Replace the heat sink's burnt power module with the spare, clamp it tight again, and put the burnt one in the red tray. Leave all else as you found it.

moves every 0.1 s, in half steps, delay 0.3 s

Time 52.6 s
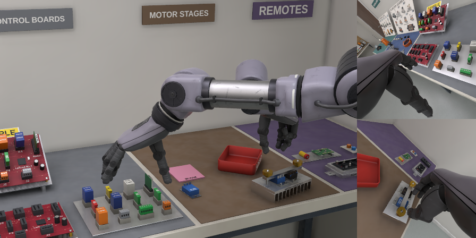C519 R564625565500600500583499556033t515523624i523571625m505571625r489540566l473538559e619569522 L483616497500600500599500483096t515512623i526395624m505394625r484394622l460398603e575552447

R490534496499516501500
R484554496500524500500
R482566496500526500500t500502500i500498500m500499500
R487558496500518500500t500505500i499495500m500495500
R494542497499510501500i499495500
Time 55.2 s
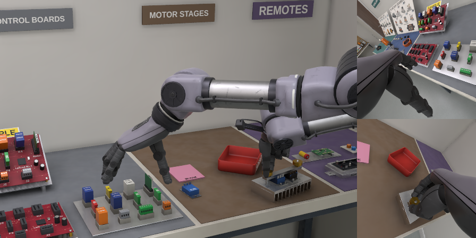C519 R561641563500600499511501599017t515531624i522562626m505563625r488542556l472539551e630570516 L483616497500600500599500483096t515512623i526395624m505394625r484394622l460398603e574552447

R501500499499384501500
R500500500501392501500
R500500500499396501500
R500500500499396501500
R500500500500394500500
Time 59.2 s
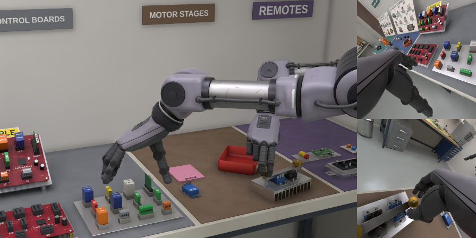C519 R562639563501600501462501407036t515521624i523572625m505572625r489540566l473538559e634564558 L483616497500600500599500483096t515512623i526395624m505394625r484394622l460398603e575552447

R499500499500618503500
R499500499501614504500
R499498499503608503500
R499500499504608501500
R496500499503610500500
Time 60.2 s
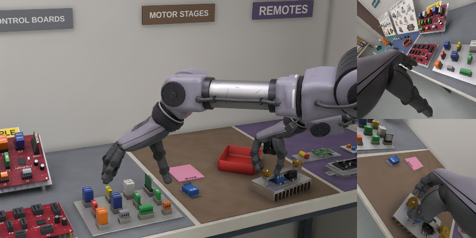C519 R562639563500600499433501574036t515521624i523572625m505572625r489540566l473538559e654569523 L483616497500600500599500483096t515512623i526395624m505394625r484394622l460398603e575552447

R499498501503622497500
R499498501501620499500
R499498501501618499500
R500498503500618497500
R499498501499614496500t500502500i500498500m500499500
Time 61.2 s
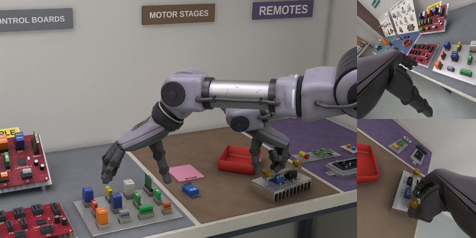C519 R561639564500600500594500533030t515524624i522569625m505569625r489540566l473538559e609567525 L483616497500600500599500483096t515512623i526395624m505394625r484394622l460398603e575552447

Rt500504500i500495500m500498500
R500500500500500500500t500499500i500495500m500501500
Rt500506499i500497499m500496499
R500500500500496500500t501512497i500495498m500493498r500500497l500500497
R499500499500480500500t501514496m500493497
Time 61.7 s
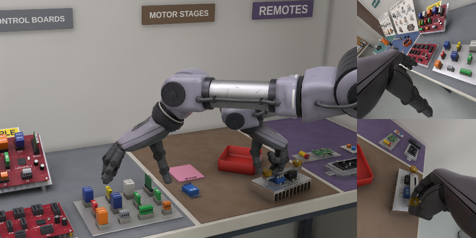C519 R561640564500600500597500524021t515528625i522563626m505564626r489540566l473538559e606566528 L483616497500600500599500483096t515512623i526395624m505394625r484394622l460398603e575552447

R499500499500460500500t501514496i499493498m500492497r500500497
R499502499500428500500r500500497l500500498
R499500499500400500500l500500498
R499500499501386501500t501514496r500500497l500500498
R499500499501384501500t501516496i499492498m500491497r500501497l500501498
R500500497501382501500t501518494i499491497l500501498
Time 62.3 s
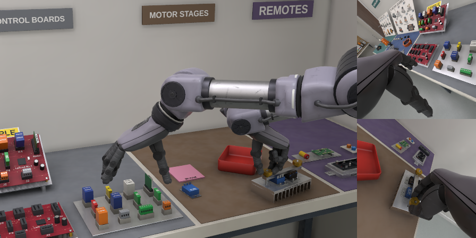C519 R561640564500600500587500550018t515530624i522562625m505563625r489540562l473538556e611567524 L483616497500600500599500483096t515512623i526395624m505394625r484394622l460398603e575552447

R500500497501382501500t501519494i499491497m500490496r500501497l500501498
R500500497500380503500r500501498l500501498
R501500499499380501500
R501500499499380501500
R501500499500382503500
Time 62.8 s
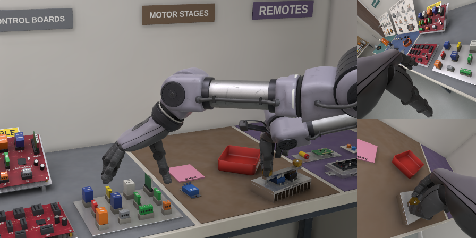C519 R561640564501600500502500600018t515530624i522562625m505563625r488541558l473539553e635570515 L483616497500600500599500483096t515512623i526395624m505394625r484394622l460398603e574552447

R501500499500388503500
R501500499499392501500
R500500500499394501500
R500500500497392500500
R500500500497388500500
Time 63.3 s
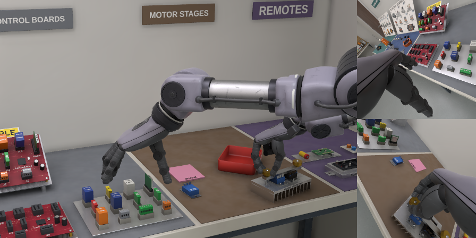C519 R561640563501600501415500553018t515530624i522562625m505563625r488542556l472540551e655569525 L483616497500600500599500483096t515512623i526395624m505394625r484394622l460398603e575552447

R500500500497384500500
R501500499497382500500
R500498500496382499500
R500498500496380499500
R500500500496382499500
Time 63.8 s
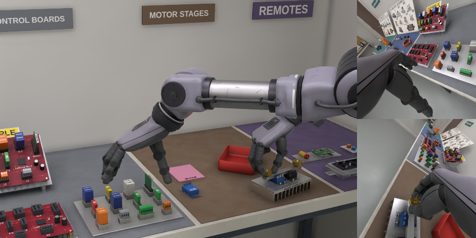C519 R562640563500600502408501462018t515530624i522562625m505562625r488542556l472540551e655565549 L483616497500600500599500483096t515512623i526395624m505394625r484394622l460398603e575552447

R500500500497378497500
R500498500497380497500
R500498500497380497500
R500500500500380497500
R499498499500394497500
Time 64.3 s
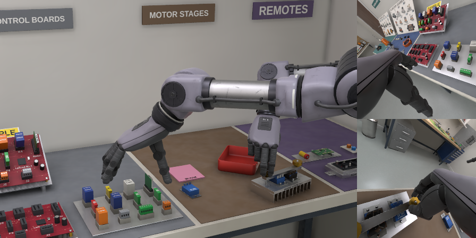C519 R562640563499600501486501401018t515530624i522562625m505562625r488542556l472540551e630564557 L483616497500600500599500483096t515512623i526395624m505394625r484394622l460398603e575552447

R499498499500420497500
R500498497500452497500t500510498i500495499m500495499
R500496497t499500500i500499500m500500501
Rt500499500i500501500m500501500
hold
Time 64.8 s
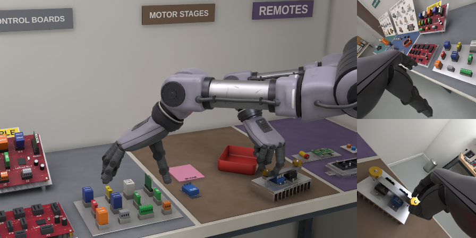C519 R562640564499600500571500429018t516530624i522562625m505562625r488542556l472540551e608563545 L483616497500600500599500483096t515512623i526395624m505394625r484394622l460398603e575552447

Rt500500499i500501499m500501499
R500498500i500501500m500502500
Rt500496500i500505500m500505500
Rt500493500i501508500m500508500r500499504l500499504
Rt500495500r500498506
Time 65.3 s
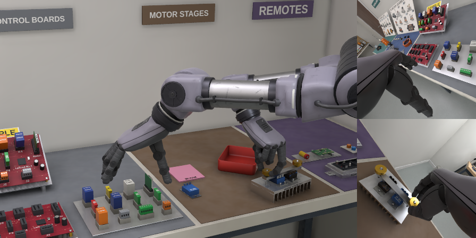C519 R562640564500600500577500436022t516526624i522563625m505564625r488542556l472540551e606563543 L483616497500600500599500483096t515512623i526395624m505394625r484394622l460398603e575552447

Rt500498500r500498506l500499505
Rr500499505l500499504
Rr500500504l500499504
R500500500500506500500
R500498500500524500500
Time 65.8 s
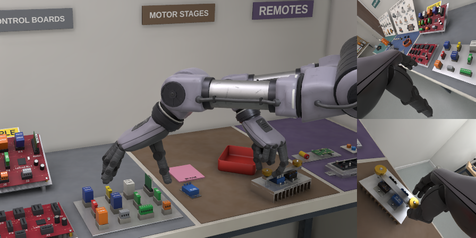C519 R562639564500600500577500436036t515521624i523572625m505572625r489540563l473538556e606563543 L483616497500600500599500483096t515512623i526395624m505394625r484394622l460398603e575552447

R500496500500550500500
R501498501500582500500
R503500500500606500500
R503500500499618501500
R501498499499618501500
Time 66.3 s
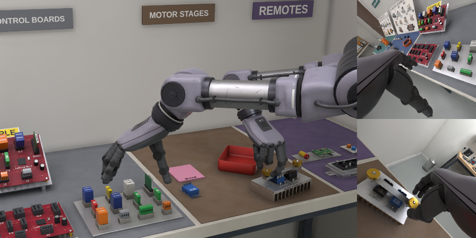C519 R562639563500600500565500424036t515521624i523572625m505572625r489540566l473538559e609563546 L483616497500600500599500483096t515512623i526395624m505394625r484394622l460398603e575552447

R500498497499618501500
R500500497499618501500
R503500497499622504500
R501500499500620503500
R500500497500620503500
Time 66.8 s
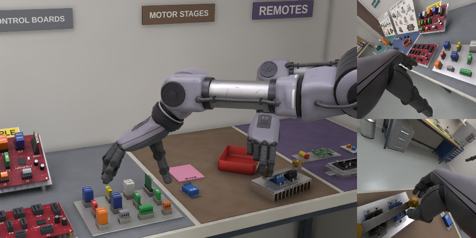C519 R562639563501600501463501407036t515521624i523572625m505572625r489540566l473538559e634564558 L483616497500600500599500483096t515512623i526395624m505394625r484394622l460398603e575552447

R497500497500618503500
R499500496501612504500
R497500497503610503500
R497500497501610501500
R496500499503610500500
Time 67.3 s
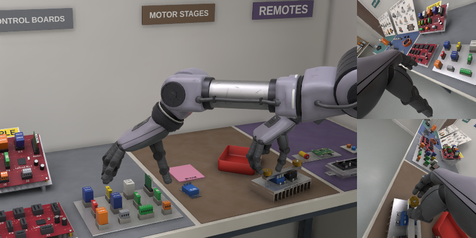C519 R562639563501600499401501484036t515521624i523572625m505572625r489540566l473538559e657565548 L483616497500600500599500483096t515512623i526395624m505394625r484394622l460398603e574552447

R497500500503612500500
R496500499503614500500
R497500500503620500500
R497498500504622499500
R497498500503618497500
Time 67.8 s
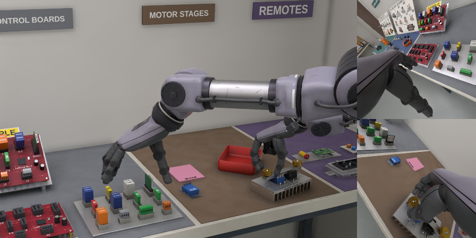C519 R562639563500600498431501572036t515521624i523572625m505572625r489540566l473538559e655569523 L483616497500600500599500483096t515512623i526395624m505394625r484394622l460398603e575552447

R499498501501618499500
R499498501501618499500
R500498500500620497500
R499498501500618497500
R499498501500616497500t500502500m500498500
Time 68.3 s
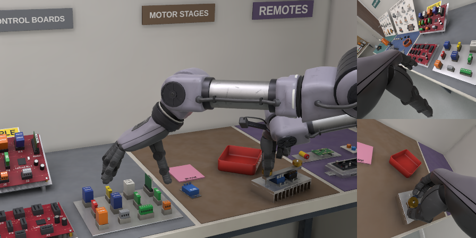C519 R561639564499600499529501596036t515521624i523572625m505572625r489540566l473538559e633570515 L483616497500600500599500483096t515512623i526395624m505394625r484394622l460398603e575552447

R499498501500594497500t500505500i500496500m500495500
R500498500499564496500m500495500
R503504500497536497500t499505500i500496500m500495500
R500508500499514499500t499504500i500496500m500495500
Rt500504500i500496500m500495500
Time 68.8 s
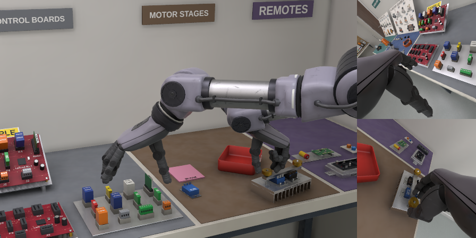C519 R561639564499600501594501534030t516524624i523570625m505569625r489540566l473538559e610567525 L483616497500600500599500483096t515512623i526395624m505394625r484394622l460398603e575552447

R501504499t500499500i500496500m500495500
Rt500499500i500496500m500499500
Ri500496500m500500499
R499500499500498500500t501505499i500499500m500497499
R499500499500482500500t501511498i500498499m500494498r500500498l500500498
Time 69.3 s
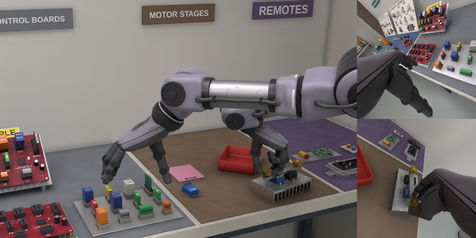C519 R561640564500600500597500524022t515527625i522564625m505563626r489540566l473538559e606566527 L483616497500600500599500483096t515512623i526395624m505394625r484394622l460398603e575552447

R497500500500462500500t501515496i500495498m500492497r500500497
R499500501500430500500t501513497r500500497l500500497
R499500501500402500500i499493498m500492497r500500497
R500500500500388500500t501514496r500500497l500500498
R499500499501380501500t501516495i499492498m500491497r500500497l500500498
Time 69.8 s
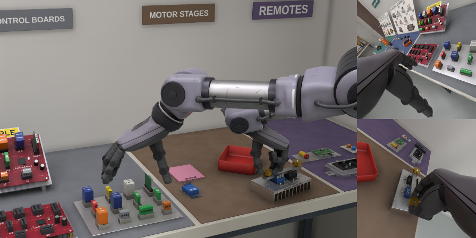C519 R561640564500600500591500541018t515529624i522563625m505562625r489540564l473538558e608566526 L483616497500600500599500483096t515512623i526395624m505394625r484394622l460398603e575552447

R499500499500382503500t501518494i499491497m500490496r500500497l500500498
R499500499500382503500r500501497l500501498
R499500499501382501500l500501498
R499500499501382501500r500501498l500501498
R499500499499382501500
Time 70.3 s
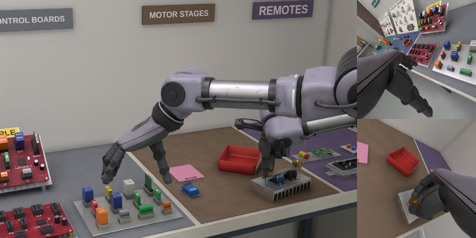C519 R561640564501600499515501599018t516530624i522563625m505562625r489540559l473538554e630570516 L483616497500600500599500483096t515512623i526395624m505394625r484394622l460398603e574552447

R499500499499382501500
R499500499499384501500t500518494r500502499l500501499
R499498499499390501500
R500498497499390501500
R500500497499392501500
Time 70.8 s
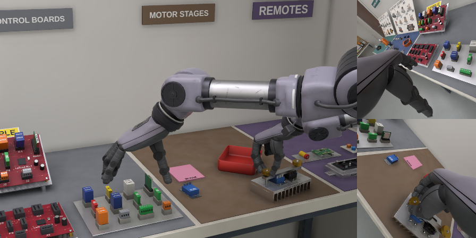C519 R561640564501600501422501563018t515529624i522562625m505561625r488542556l473539552e652569522 L484616497500600500599500483096t515512623i526395624m505394625r484394622l460398603e575552447

R500500497497390500500
R499500499497386500500
R500500497497382500500
R501498499499380499500
R500498500497378497500
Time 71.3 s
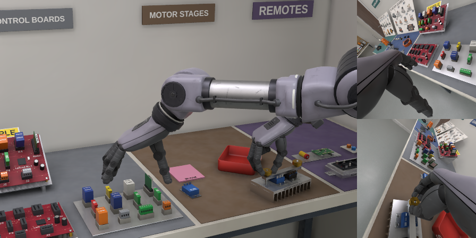C519 R561640563500600501404501472018t514529624i522562625m505561625r488543556l472540551e656566544 L483616497500600500599500483096t515512623i526395624m505394625r484394622l460398603e575552447

R500498500497382497500
R500498500497382497500
R500500500500378497500
R500498500500380497500
R500498500500382497500
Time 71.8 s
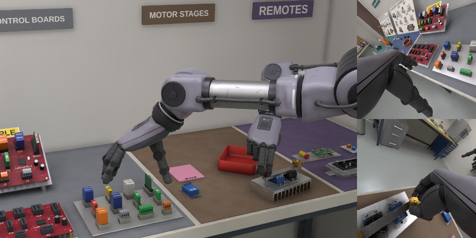C519 R561640563499600501476501403018t514529624i522562625m505561625r488543556l472540551e636564558 L483616497500600500599500483096t515512623i526395624m505394625r484394622l460398603e575552447

R500498500501394496500
R499498499501424496500
R500496497501452496500t500509498i500496499m500495499
R501494499501478496500t499500500i500499500m500499500
Rt500499500i500501500m500500499
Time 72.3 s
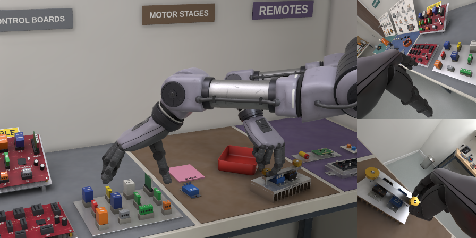C519 R561640564498600500567501426018t515529624i522562625m505561625r488543556l472540551e610563547 L483616497500600500599500483096t515512623i526395624m505394625r484394622l460398603e575552447

R500496500m500501500
Rt500500499i500501500m500501500
Ri500501500m500501500
Rt500496500i500505500m500505499
Rt500493500i501507500m500509499r500498504l500499504
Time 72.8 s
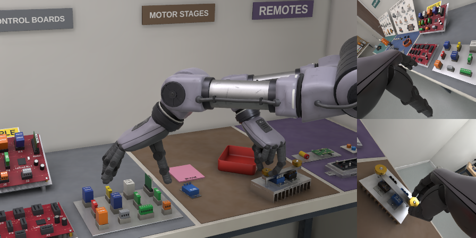C519 R562640563500600500577500437022t515526624i522563625m505563626r488543556l472540551e606563543 L483616497500600500599500483096t515512623i526395624m505394625r484394622l460398603e575552447

Rt500495500m500508500r500499505
R500500500500502500500t500499500i500504500r500499505l500499505
R500500500500516500500r500499505l500499504
R500500500500536500500r500499505l500499504
R501498501501566501500r500499504
R501498501501594501500r500499502
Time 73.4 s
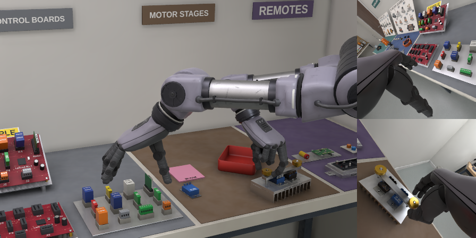C519 R562639563500600500577500437035t515521624i523571625m505571625r488542560l473539555e606563543 L483616497500600500599500483096t515512623i526395624m505394625r484394622l460398603e575552447

R504498501500612500500
R503498500499618501500
R501498499497618503500
R501498499497622503500
R500500497499620501500
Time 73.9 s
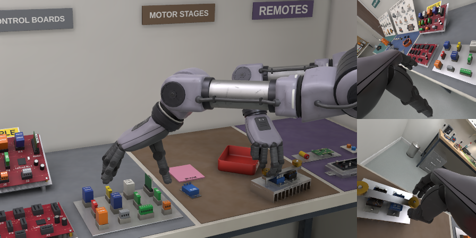C519 R562639564500600502524502403035t515522624i523572625m505572625r489540566l473538559e619564553 L483616497500600500599500483096t515512623i526395624m505394625r484394622l460398603e575552447

R500500497499622501500
R500500497500622503500
R500500500501620504500
R499500499503616503500
R499500499501614501500
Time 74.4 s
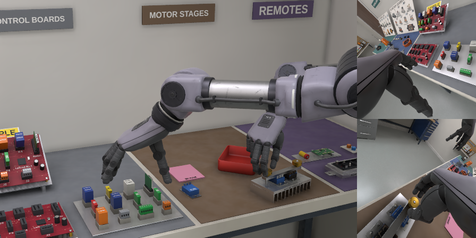C519 R562639563502600500428502430035t515522624i523572625m505572625r489540566l473538559e648563557 L483616497500600500599500483096t515512623i526395624m505394625r484394622l460398603e574552447

R497498497501614501500
R497500497504610501500
R497500497504610501500
R496500499503616500500
R496498501503618500500
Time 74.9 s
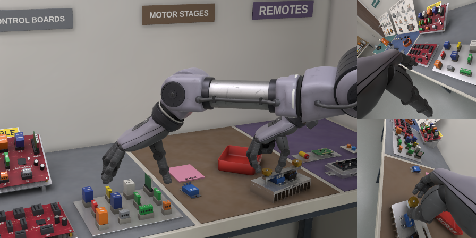C519 R562639563501600498403502525035t515522624i523572625m505572625r489540566l473538559e658567534 L483616497500600500599500483096t515512623i526395624m505394625r484394622l460398603e575552447

R497498503504618499500
R499500501504620499500
R499500501501620499500
R499498501501618499500
R499498501500618497500
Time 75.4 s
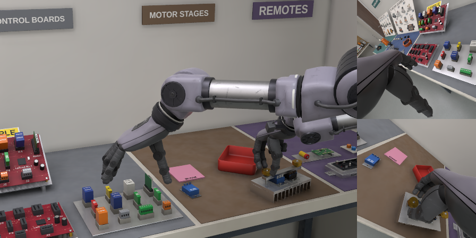C519 R561639563500600498469501595035t515522624i523572625m505572625r489540566l473538559e645570517 L483616497500600500599500483096t515512623i526395624m505394625r484394622l460398603e575552447

R499498501500620497500
R499498501500618497500
R501496501500604497500t500502500i500498500m500497500
R500496500499576496500t500504500i500496500m500495500
R503500500499548496500m500495500
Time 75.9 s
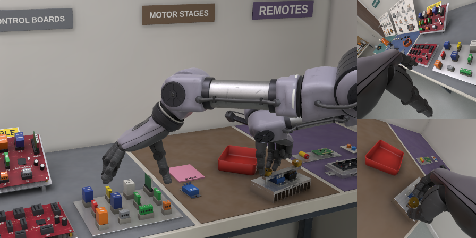C519 R561639564498600499567502574035t515522624i523572625m505572625r489540566l473538559e619569519 L483616497500600500599500483096t515512623i526395624m505394625r484394622l460398603e575552447

R500508500499520499500t500503500i500496500m500495500
R500510500t500503500i500496500m500495500
R500506500i500496500m500495500
Rt500503500i500496500m500499500
Rt500503500i500496500
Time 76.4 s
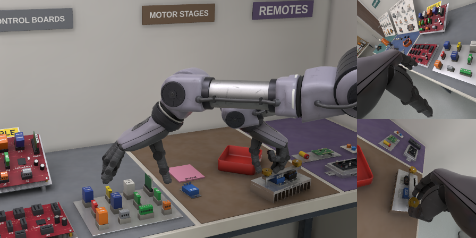C519 R561639564500600500597500524026t515526624i522568625m505566625r489540566l473538559e607566527 L483616497500600500599500483096t515512623i526395624m505394625r484394622l460398603e575552447

Rt500499500i500496500m500501499
R500500500500490500500t501505499i500498499m500495498
R499500499500472500500t501511497i500496498m500492497r500500497l500500497
R499500499500444500500m500493498
R499500499500412500500t501511497i500495499r500500497
